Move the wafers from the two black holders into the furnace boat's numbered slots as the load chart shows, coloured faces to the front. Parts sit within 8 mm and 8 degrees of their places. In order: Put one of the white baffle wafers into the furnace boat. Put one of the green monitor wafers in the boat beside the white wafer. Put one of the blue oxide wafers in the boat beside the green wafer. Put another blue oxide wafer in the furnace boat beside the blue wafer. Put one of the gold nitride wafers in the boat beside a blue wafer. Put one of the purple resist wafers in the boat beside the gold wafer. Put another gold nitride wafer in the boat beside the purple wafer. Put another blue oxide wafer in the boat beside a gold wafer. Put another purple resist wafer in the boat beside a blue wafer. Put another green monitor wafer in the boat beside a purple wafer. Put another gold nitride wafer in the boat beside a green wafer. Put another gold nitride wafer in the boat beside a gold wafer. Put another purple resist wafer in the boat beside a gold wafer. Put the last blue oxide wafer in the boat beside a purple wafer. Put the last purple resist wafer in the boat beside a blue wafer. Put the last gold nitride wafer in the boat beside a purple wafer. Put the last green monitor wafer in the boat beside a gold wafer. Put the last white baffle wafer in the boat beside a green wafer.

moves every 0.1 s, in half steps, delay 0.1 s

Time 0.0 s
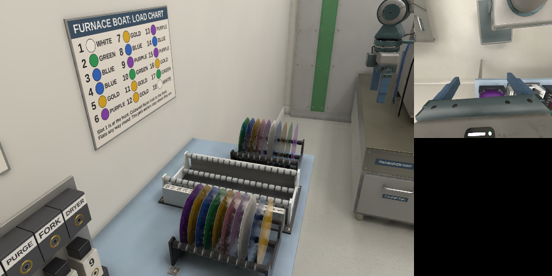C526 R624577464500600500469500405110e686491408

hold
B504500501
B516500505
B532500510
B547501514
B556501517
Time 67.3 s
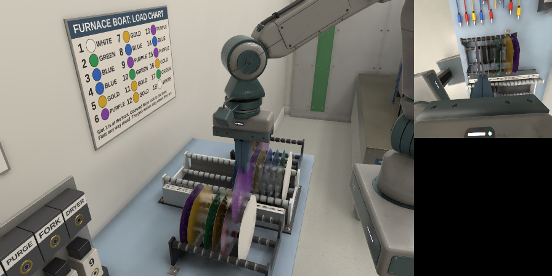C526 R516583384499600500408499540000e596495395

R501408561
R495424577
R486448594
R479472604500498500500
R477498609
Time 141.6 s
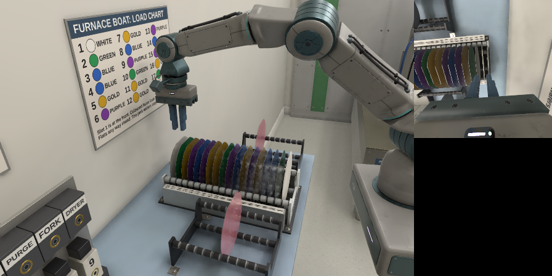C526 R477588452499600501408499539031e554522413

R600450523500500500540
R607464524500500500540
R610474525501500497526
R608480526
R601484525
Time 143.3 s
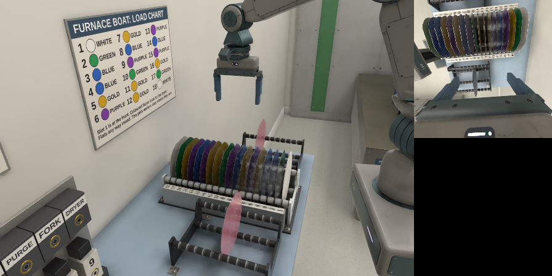C526 R521576462499600501408499539110e589496412

done
